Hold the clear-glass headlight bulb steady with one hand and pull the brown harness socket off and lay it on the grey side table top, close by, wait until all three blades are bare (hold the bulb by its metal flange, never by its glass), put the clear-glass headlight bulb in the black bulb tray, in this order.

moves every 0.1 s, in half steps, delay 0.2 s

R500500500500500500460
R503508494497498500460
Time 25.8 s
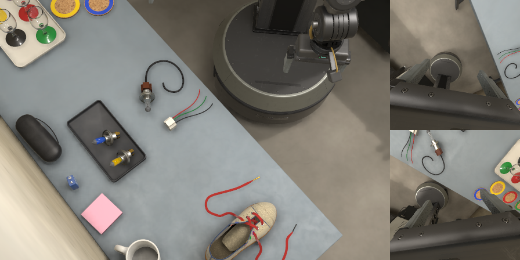C570 R465768435500600500400500510110e459689497 L577777390500600500400500510110e632705417

R505524487493498501460e499502501
R509550475486494500460e487516501
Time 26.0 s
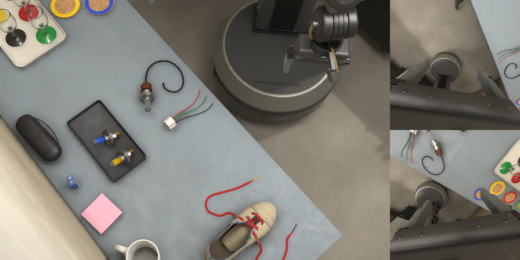C570 R465768435500600500400500510109e459689497 L577777390500600500400500510110e632705417

R512574461477490500500
R517594448472488499500
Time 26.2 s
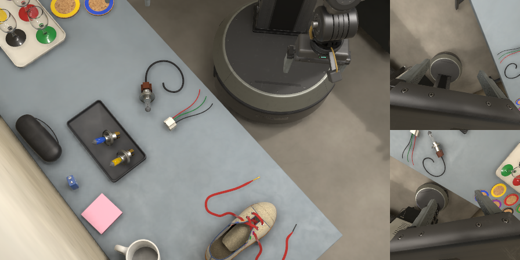C570 R466771433499600497400500509081e459689497 L577777390500600500400500510110e632705417

R518608441466488499500 L500500500
R518610438466488499500
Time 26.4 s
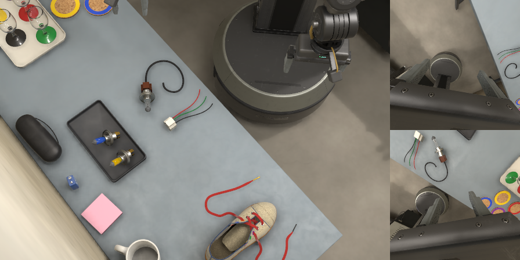C570 R467778429500599489400501505062e457692497 L577777390500600500400500510110e632705417

R518608438466486499500
R518604438466486499500
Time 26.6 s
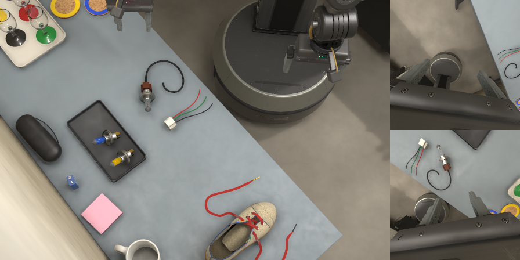C570 R469789424501598479400501501062e452699495 L577777390500600500400500510110e632705417

R515600441466486499500
R511584451472490499500
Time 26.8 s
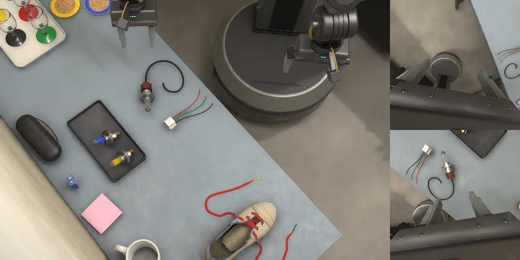C570 R470799418502595469400501496062e448707493 L577777390500600500400500510110e632705417

R506560463477492500500
R505532479
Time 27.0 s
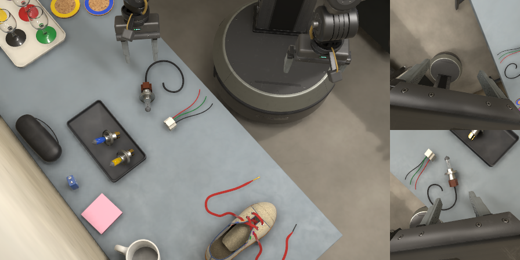C570 R472811411504590457400501491062e445718489 L577777390500600500400500510110e632705417

R503514492
hold
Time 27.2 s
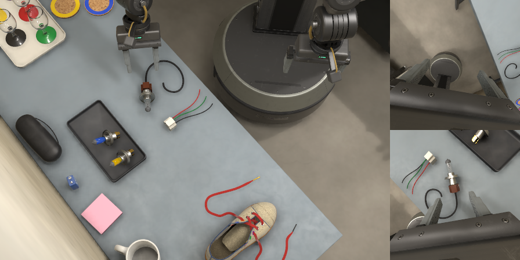C570 R472814409505588454401500489062e444720489 L577777390500600500400500510110e632705417

hold
hold
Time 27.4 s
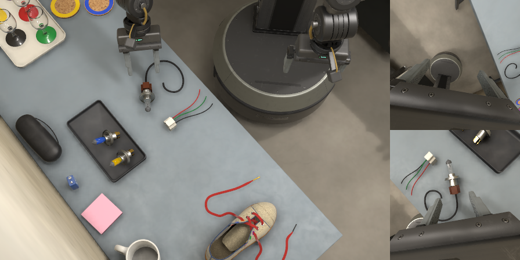C570 R473815408505588453401500489062e444722488 L577777390500600500400500510110e632705417

R500508494499500501492
R502516490
R503530483
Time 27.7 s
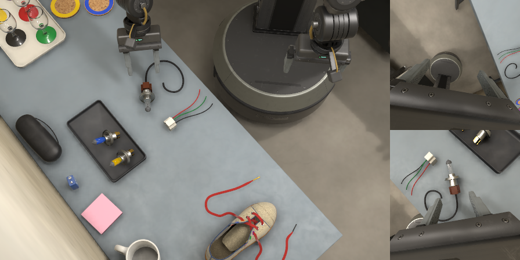C570 R472815408505588453401500489062e443722489 L577777390500600500400500510110e632705417

R503540477
R505548473
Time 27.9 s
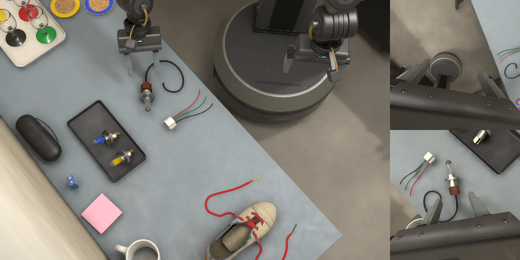C570 R473817407505588452401499489054e444723485 L577777390500600500400500510110e632705417

R503548475
R502536479499500499500
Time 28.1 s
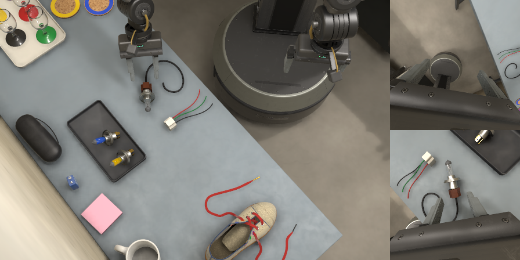C570 R473821405505588452401499489054e445723483 L577777390500600500400500510110e632705417

R502524487
R502510493
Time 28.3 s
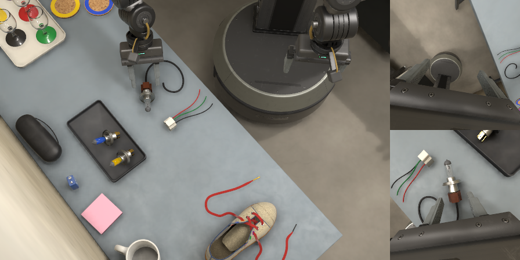C570 R473827402505588452401499489054e446726477 L577777390500600500400500510110e632705417

hold
hold
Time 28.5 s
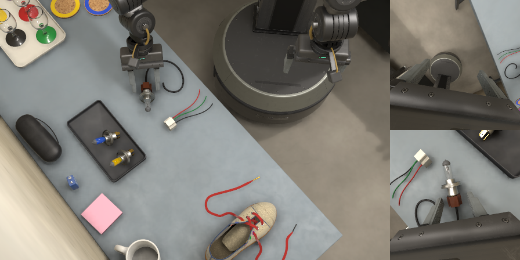C570 R473828401505588452401500489054e446726476 L577777390500600500400500510110e632705417

R501500501500500500462
hold
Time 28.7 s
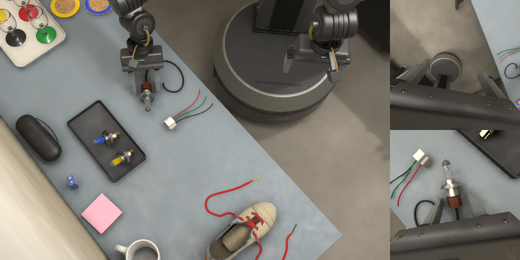C570 R473829401505587452401500489054e446726476 L577777390500600500400500510110e632705417

hold
hold
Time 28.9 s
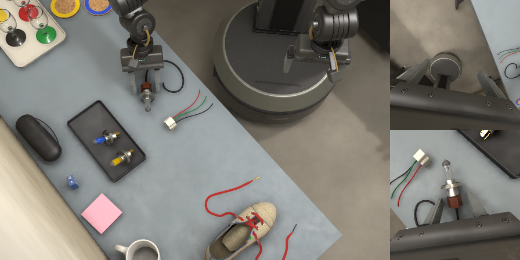C570 R473829401505587452401500489049e446726476 L577777390500600500400500510110e632705417

hold
hold
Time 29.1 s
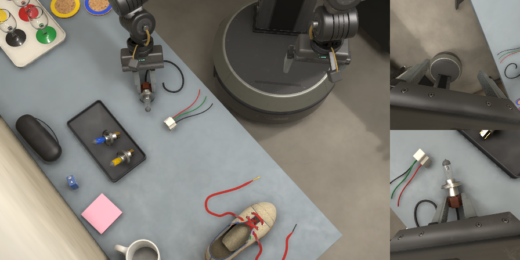C570 R473829401505587452401500489030e446727476 L577777390500600500400500510110e632705417

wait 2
R501490499500494500500 L489504500501502507462
R504476499499484501500 L472508499502506517500e516506490
R509454497496470504500 L446514499505510531500e530516482
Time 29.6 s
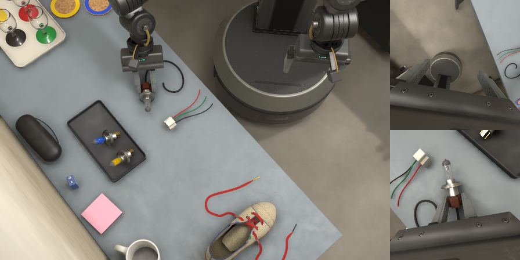C570 R473829401505587452401500489030e446727476 L577777390500600500400500510110e632705417

R514438497493460504500 L428516500508514543500
R520426498491452505500 L414520500509516553500
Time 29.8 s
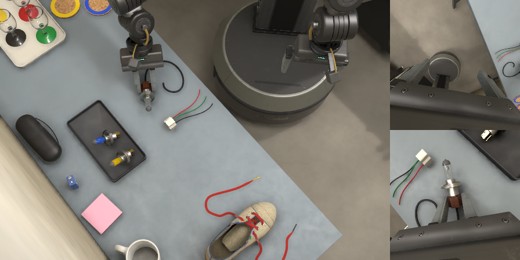C570 R474827401507587452401500485030e446726477 L575778390495600501401495511103e633706416

R527422496491448505500 L405520499509518555500
R535424494493444507500 L401520498509520558500e532596458
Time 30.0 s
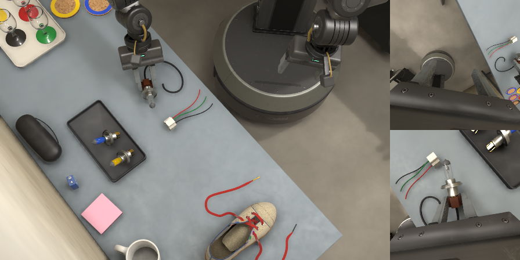C570 R475821401512586451404497472030e445724480 L568780390483598504403482515075e636708414

R544430494493444507500 L402518496509520558500
R554438493491444505500 L405518497510518560500
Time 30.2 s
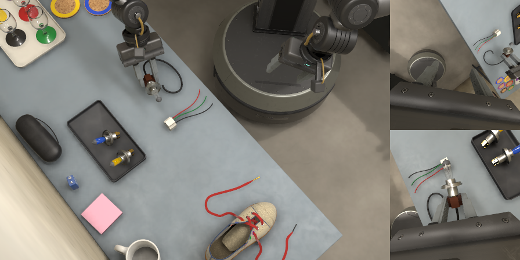C570 R477814400519585451410495456030e445722484 L559782390466594508409465520072e640715410

R564446491491444505500 L405516497510518560500
R570460489493448504500 L405514499509518561500
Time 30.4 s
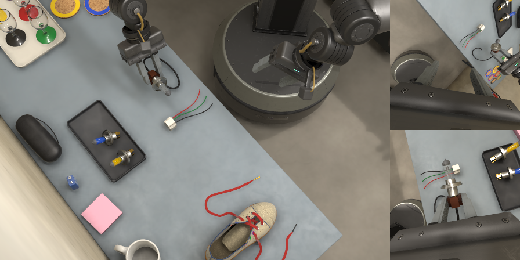C570 R481807400526585453420491440030e446718485 L550784390450585514418448525072e642725407

R568474490493452504500 L407514501507518560500
R554486493494464503500 L414514500507516557500
